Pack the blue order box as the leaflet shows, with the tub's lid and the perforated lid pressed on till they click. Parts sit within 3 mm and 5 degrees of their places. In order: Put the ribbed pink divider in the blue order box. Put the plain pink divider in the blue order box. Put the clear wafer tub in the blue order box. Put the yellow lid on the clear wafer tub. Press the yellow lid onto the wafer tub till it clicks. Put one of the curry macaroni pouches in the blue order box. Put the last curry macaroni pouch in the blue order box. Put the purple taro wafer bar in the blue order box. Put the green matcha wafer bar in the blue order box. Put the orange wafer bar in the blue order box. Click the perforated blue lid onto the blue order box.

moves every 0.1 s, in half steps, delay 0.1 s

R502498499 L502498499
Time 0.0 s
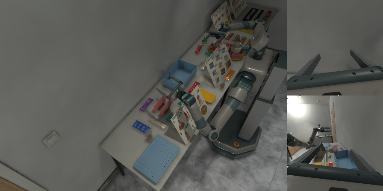C550 R619800648427507432435523572128e753802703 L504783515437507578570461560128e587847435

R502496499 L502494499
R502486499e498490501 L502486499e498488501
R502472499e498476501 L502472499e500474500
R504456499e498458501 L504456499e501458502
R504444499e498446501 L504442499e500444500
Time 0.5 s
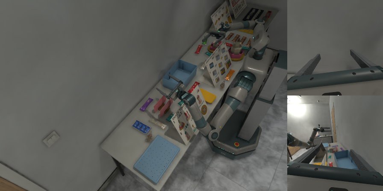C550 R619798648427507432435523572128e753800703 L504782515437507578570461560128e586846434

R504430499e496440501 L504430499e496434499
R502428499e496440501 L502428499e495430497
R502428499e496440501 L501428497e495432497
R502436499e496442501 L501436497e497438499
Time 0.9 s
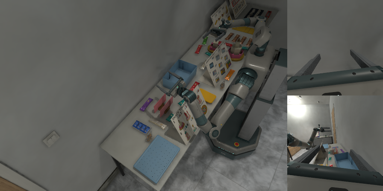C550 R619789648427507432435523572128e753792703 L504772515437507578570461560128e586837434

R502440499e496444501 L502438499e498442501
R502444499e498444501 L502442499e501444502
R502440499e498442501 L502438499e501440502
R502438499e498440501 L504438499e501440502
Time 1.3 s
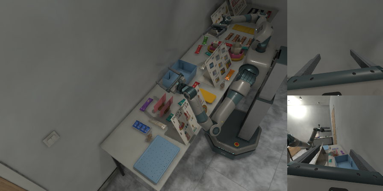C550 R619779648427507432435523572128e753783704 L504763515437507578570461560128e586827434

R503436497e498440501 L504436499e500438500
R503438497e498440501 L504438499e500440500
R504440499e498442501 L502440499e500440500
R502440499e498442501 L502440499e498440501
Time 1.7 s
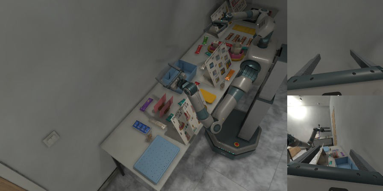C550 R619770648427507432435523572128e753773704 L504753515437507578570461560128e586818434

R502442499e498444501 L502442499e499442503
R502442499e498444501 L502442499e501444502
R502450499e498444501 L504448499e504450505
R504460499e498454501 L504460499e503460503
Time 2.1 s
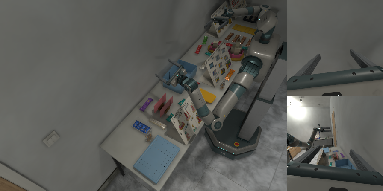C550 R619761648427507432435523572128e753764703 L504744515437507578570461560128e586809434

L504476499e503476503
L502488499
R502494499
hold
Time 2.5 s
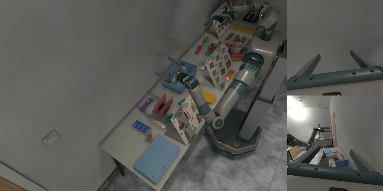C550 R619756648427507432435523572128e753758703 L504740515437507578570461560128e587804435

hold
hold
R501520504502498489500 L496510514486502503460
R498546511505496477500 L489528531472506505460
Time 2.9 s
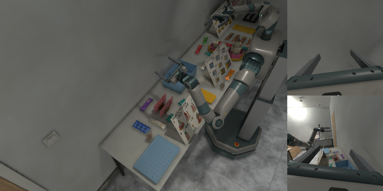C550 R619756648427507432435523572128e753758703 L504740515437507578570461560128e587804435

R494580521513494458500 L476558554449510507460
R491604528521496444500 L469586572433516508482
R487614538533506434500 L467616579420524508500e451394485
R483610550543518433500 L471640577416530507500e442408509
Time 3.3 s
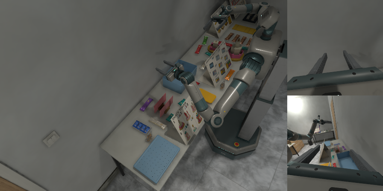C550 R618768650433527431438532572128e749759705 L500749524441525577574480564070e583795432

R474592568551536438500 L480658572415536503500e433436539
R466570586555552450500 L491668566417542503500e429466566
R459546605553566463500 L504676562420550500500
R458526620549576477500 L515680558421554497500
